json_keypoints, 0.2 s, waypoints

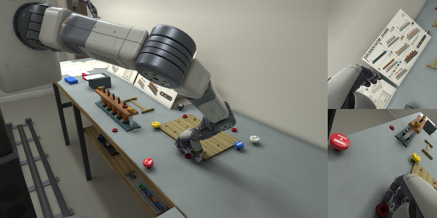R 364 -460 -1, 0 0 -100, 4 100 0, 19, tips 17 23 106, 17 71 107, 6 43 74, -10 40 66, -22 39 60. L 511 377 432, 0 0 -100, -77 64 0, 96, tips 15 12 123, 21 -106 124, 4 -106 125, -13 -107 122, -28 -104 102. Base. Camera -201 -862 509, 67 61 -42, 68 -74 -1
{"right": {"points": [364.8, -459.6, 118.8, 363.7, -479.4, -1.2, 365.1, -440.0, -1.2], "thumb": [17.2, 22.9, 106.3], "index": [16.9, 71.1, 107.5], "middle": [5.7, 43.4, 73.9], "ring": [-9.7, 40.2, 65.9], "little": [-21.5, 39.2, 59.6]}, "left": {"points": [511.3, 376.6, 552.1, 466.7, 414.1, 432.2, 555.6, 339.6, 431.9], "thumb": [15.1, 12.0, 123.1], "index": [21.1, -105.7, 124.2], "middle": [4.0, -106.2, 125.3], "ring": [-12.5, -106.9, 121.6], "little": [-28.1, -104.4, 102.2]}, "base": [0.0, 0.0, 0.000]}

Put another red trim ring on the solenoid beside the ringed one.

{"right": {"points": [363.6, -460.4, 117.5, 363.1, -479.4, -2.6, 364.6, -440.1, -2.4], "thumb": [16.8, 22.6, 106.5], "index": [16.8, 71.2, 107.3], "middle": [6.2, 43.3, 74.5], "ring": [-9.8, 40.3, 65.7], "little": [-20.9, 39.2, 59.0]}, "left": {"points": [510.9, 376.8, 552.1, 466.4, 414.3, 432.2, 555.2, 339.7, 432.0]}}
